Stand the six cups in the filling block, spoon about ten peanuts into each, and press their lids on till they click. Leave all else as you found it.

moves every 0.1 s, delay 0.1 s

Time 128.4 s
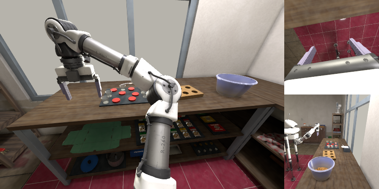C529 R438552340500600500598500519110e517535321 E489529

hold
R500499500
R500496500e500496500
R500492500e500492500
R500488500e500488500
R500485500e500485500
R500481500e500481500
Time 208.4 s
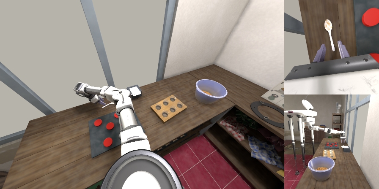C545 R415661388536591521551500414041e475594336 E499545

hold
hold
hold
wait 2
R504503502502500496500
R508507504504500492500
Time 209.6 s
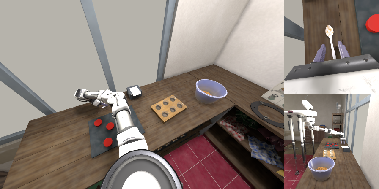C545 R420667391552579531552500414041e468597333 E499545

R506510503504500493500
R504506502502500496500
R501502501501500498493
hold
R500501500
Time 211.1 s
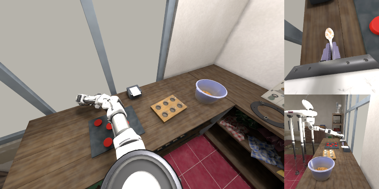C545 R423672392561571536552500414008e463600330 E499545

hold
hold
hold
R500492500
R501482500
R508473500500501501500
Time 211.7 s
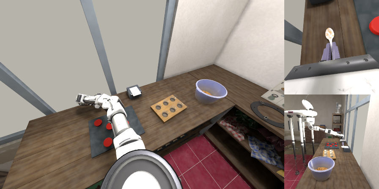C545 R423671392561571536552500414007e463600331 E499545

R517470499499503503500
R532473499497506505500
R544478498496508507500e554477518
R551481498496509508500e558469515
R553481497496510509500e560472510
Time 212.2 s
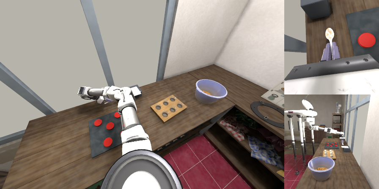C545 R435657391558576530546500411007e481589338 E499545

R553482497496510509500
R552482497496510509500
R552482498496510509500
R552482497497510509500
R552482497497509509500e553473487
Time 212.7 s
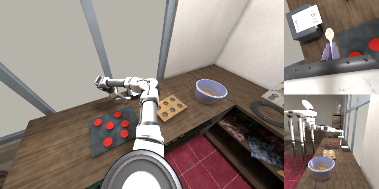C545 R463648390548586516530501405007e513579340 E499545

R551481498498509509500e550474484
R551480498498510509500
R551482498498510509500
R552482499498509509500
R551481498499509509500
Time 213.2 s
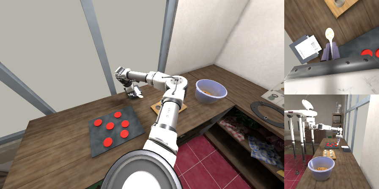C545 R492637388534594504511501401007e545569328 E499545

R550481498499509509500
R551482498499509509500
R551482499500510509500
R551481498500510509500
R550481498501509509500
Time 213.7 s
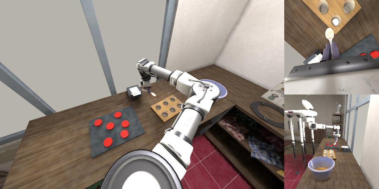C545 R516628388519598500496500400007e561567316 E499545

R550481499501509509500e524504474
R546482499501508509500e519503478
R541485499501507508500e515501481
R531489500501506505500
R520493500500504503500
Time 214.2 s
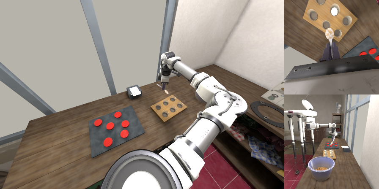C545 R541619387503600500481500402007e572567303 E499545

R509497500
R503499500
hold
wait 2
B501497500
B503492500
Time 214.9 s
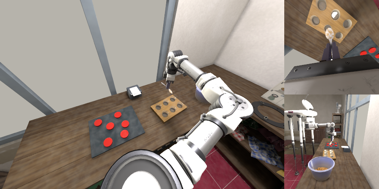C545 R547617387500600500478500403007e574567301 E499545

B504487500
B505483500
B506479500
B507476500
B507472501
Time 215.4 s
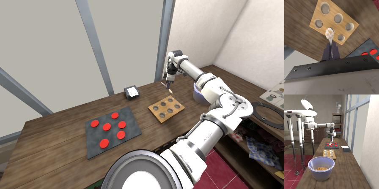C545 R547617387500600500478500403007e574567301 E499545

B508469501
B510466501
B511463500
B511460500
B511458501
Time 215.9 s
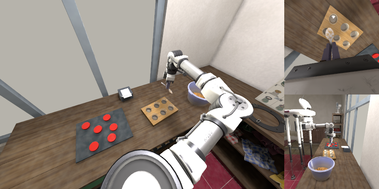C545 R547617387500600500478500403007e574567301 E499545

B512457501
B513456501
B513455501
B513455501
B513455500
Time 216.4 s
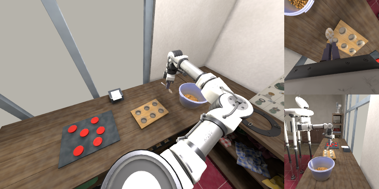C545 R547617387500600500478500403007e574567301 E499545

B512455500
B512455501
B512456501
B512458501
B511461501
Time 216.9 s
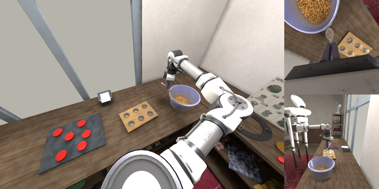C545 R547617387500600500478500403007e574567301 E499545

B511463501
B510466500
B509469500
B508472500
B507475501
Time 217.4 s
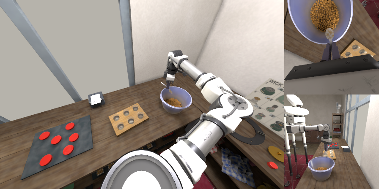C545 R546617387500600500478500403007e573567301 E499545

B505479501
B504483500
B504487500
B503492500
B501496500
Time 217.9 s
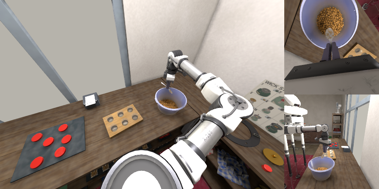C545 R547617387500600500478500403007e574567301 E499545

hold
hold
hold
hold
R500502500501500504500
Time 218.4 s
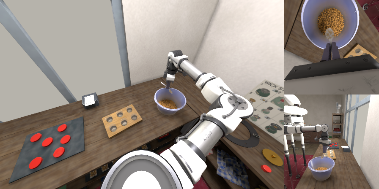C545 R547617387500600500478500403007e574567301 E499545

R501504499502500509500
R502507498503500514500
R502508498504500517500
R502509498505500519500
R502510498505500519500
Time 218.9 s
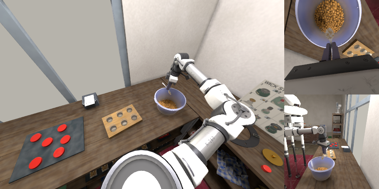C545 R547619387482598504478500403007e577574297 E499545

R502514498504500519500
R501520499504500518500
R499531499503500515500
R499539499502500511500
R498540500502500506500
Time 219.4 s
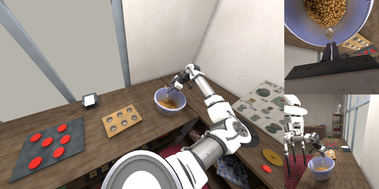C545 R548629386452587511478500402007e580590290 E499545

R498538501501500503500
R498534500
R499532500
R501527500500500499500
R503523499500500498500
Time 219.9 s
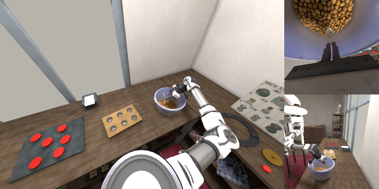C545 R547648386446584512478500402007e579602288 E499545

R504518499499500494500
R504514499497500489500
R502509500496500484500
R501507500496500483500
R501504500497500485500
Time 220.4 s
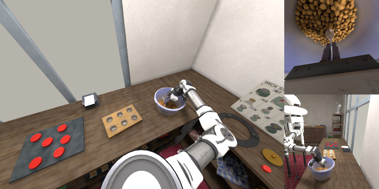C545 R548657386462592508478500402007e578599291 E499545

R501502500498500490500
R500501500499500494500
hold
hold
hold
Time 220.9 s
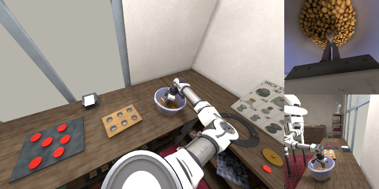C545 R549658386475597506478500402007e578596293 E499545

hold
hold
hold
hold
R501501500
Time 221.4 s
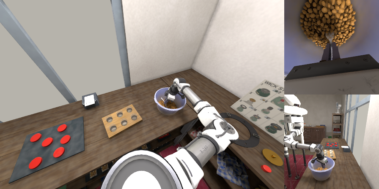C545 R549658386475597506478500402007e578596293 E499545

R502501500
R503502499
R503502499
R503502499
R503502499
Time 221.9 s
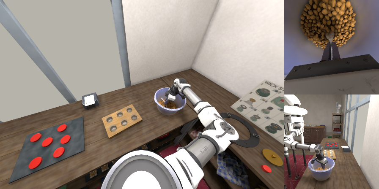C545 R550659385475597506478500402007e578596292 E499545

R503502499
R500500500
hold
hold
hold
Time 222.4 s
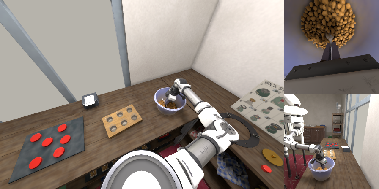C545 R550659385475597506478500402007e578597292 E499545

hold
hold
hold
hold
hold
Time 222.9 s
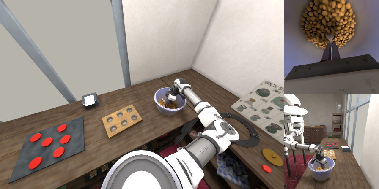C545 R550659385475597506478500402007e578597292 E499545

hold
hold
hold
hold
hold
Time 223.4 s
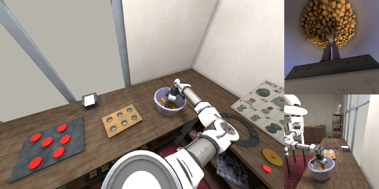C545 R550659385475597506478500402007e578597292 E499545

hold
hold
R504501500499500496500
R507501499498500491500
R510502498497500487500
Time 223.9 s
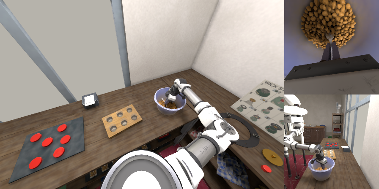C545 R551659385477597505478500402007e578596292 E499545

R511505497496500483500
R512506498495500482500
R512506498495500481500
R514505497496500481500
R513501497496500482500
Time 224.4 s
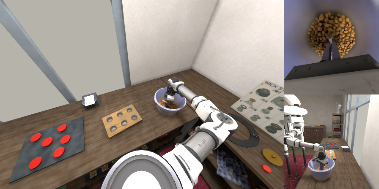C545 R556661384505600498478499402007e576589298 E499545

R510492497497500485500
R506484499497500487500
R503479500498500489500
R500477500498500491500
R498474500498500492500
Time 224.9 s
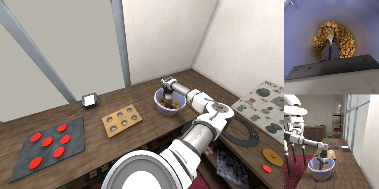C545 R561657383531595493478500403007e573581304 E499545

R495470501498500492500
R494467501498500492500
R493466502498500493500
R492466502498500493500
R492468502498500494500
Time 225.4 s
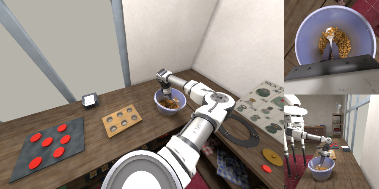C545 R559641383544589490478500402007e569570308 E499545

R493475502499500495500e490480507
R496483501499500497500e492481504
R498491500499500498500e494487503
hold
R500500500
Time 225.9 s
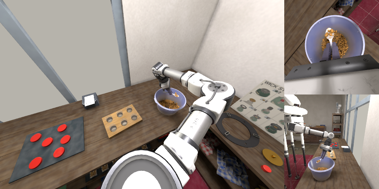C545 R556629384551585488478500402007e565561311 E499545

hold
hold
hold
hold
R494499498500497500500
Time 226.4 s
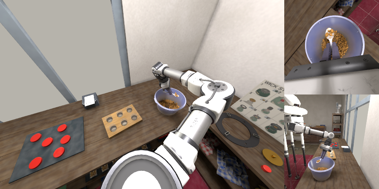C545 R556629384551585488478499403007e564561311 E499545

R487499495500495500500
R478499491500492500500
R471499488500489500500
R463499484500486500500
R458499482500484500500
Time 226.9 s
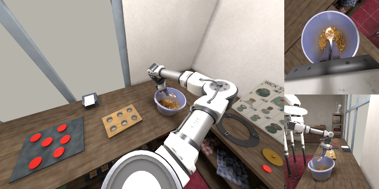C545 R547629380552585494489500401007e565559310 E499545

R455500481500483500500
R453501480500483500500
R453502480500483500500e493499507
R453503481500482500500e492502509
R453504480500482500500
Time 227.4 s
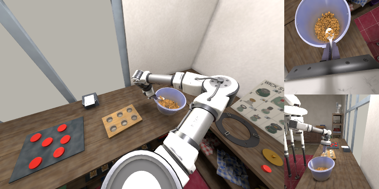C545 R524629370552585510520500402007e563556311 E499545

R452504480500483500500
R452505480500483500500
R452506480500483500500
R453507480500482500500
R452507481500482500500
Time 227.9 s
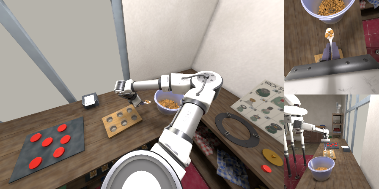C545 R499632359547584527550500413007e554556319 E499545

R452508480500483500500e472508521
R452508480500483500500
R452509480499482500500
R452510479500482500500
R452511479500483500500
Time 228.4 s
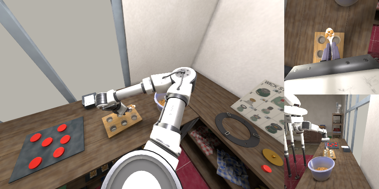C545 R473635349536584540575499434007e538558330 E499545

R452511479500483500500
R453512480500482500500e460513515
R453513479500482501500
R455513480500483501500
R459513483500485500500
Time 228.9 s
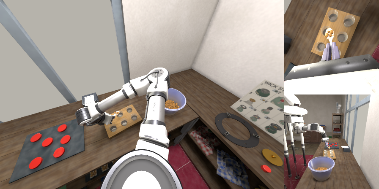C545 R448642338521584550592500461007e516564338 E499545

R469516491499488500500
R480520499497492501500
R491521507494496502500
R499518511492500502500
R502509510486503503500
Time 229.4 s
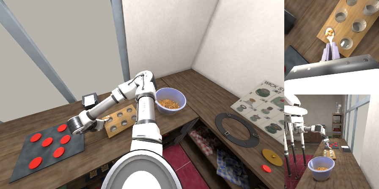C545 R434651334511586549598499479007e505570340 E499545

R500499506480504505500
R500493506475505507500e535513495
R500492507473506509500e534518494
R501493508472507509500e531523494
R501493508472507510500
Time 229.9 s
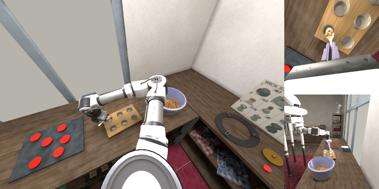C545 R434651338505599514596500471007e520575339 E499545

R502494509472507510500
R503493510472506511500
R503495510473506512500
R503497511474507512500
R503498511474507512500
